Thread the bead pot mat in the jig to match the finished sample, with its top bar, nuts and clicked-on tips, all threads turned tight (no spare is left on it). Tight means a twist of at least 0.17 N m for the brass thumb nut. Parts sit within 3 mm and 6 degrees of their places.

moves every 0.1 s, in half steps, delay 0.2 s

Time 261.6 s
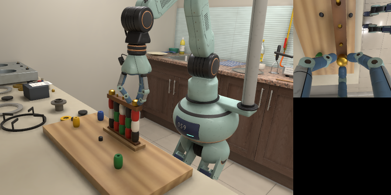C518 R492561429500600500597500524025t500479646i518510646m483511646e540463491

hold
Rt500499500i501501500
R500500500500500500500
hold
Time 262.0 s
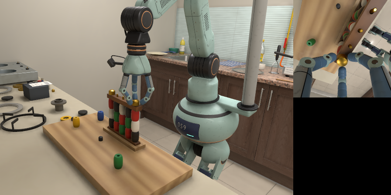C518 R492561429500600500577500564029t500478647i519511647m481511646e540463491

Rt500505500i496497500m504498500
R500500500500502500500i496497500
R500500500500506500500t500505500i496497500m504498500
R500500500500512500500t500501500i498499500m504497500
R500500500500524500500t500502499i498499499m501499499
R500502500500558500500t500507497i491496496m507496496
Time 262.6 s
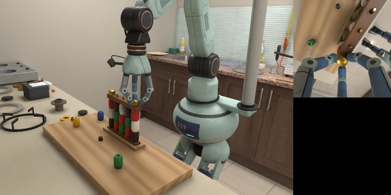C518 R492561429500600500578500563023t500481647i517510647m483510647e540463491

R499502502500590500500t500511495i487493493m511493493
R499502502500604500500t500511495i486493493m512492494
R500502500502610501500t500511495i485493492m513492493
R500502500502610501500t500512494i484492491m514491492
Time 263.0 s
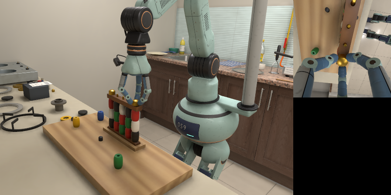C518 R492561429500600500597500526020t500482646i517509646m485509646e540463491

R500502500500610500500i483492491m515490492
R500500500500608500500
R500500500501610498500m515491492
R501502498501610498500
